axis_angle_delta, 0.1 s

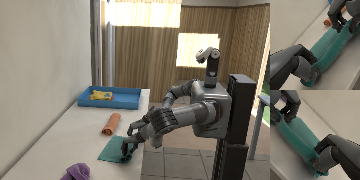R 464 -98 844, 15 -1 -99, 97 19 14, 7, tips 18 37 122, 25 60 125, 6 61 124, -13 55 121. L 473 72 845, 13 -1 -99, -93 35 -13, 4, tips 18 -41 121, 25 -63 125, 6 -62 125, -13 -57 121. Base. Camera 332 1263 1605, 9 -95 -30, -99 -11 3

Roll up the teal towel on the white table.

right position: 0.6 0.0 0.7; rotation: 0.07 1.00 0.00 6.2; gripper: 0.0; thumb: 0.2 2.4 -1.0; index: -0.1 -1.7 -0.7; middle: 0.0 -0.9 -0.3; ring: 0.0 -0.1 0.0
left position: 0.6 0.0 0.7; rotation: 0.09 1.00 0.04 6.2; gripper: 0.0; thumb: 0.3 -2.5 -1.3; index: -0.2 2.1 -0.8; middle: 0.0 1.0 -0.4; ring: 0.0 0.1 0.0
base: 0.0 0.0 0.0
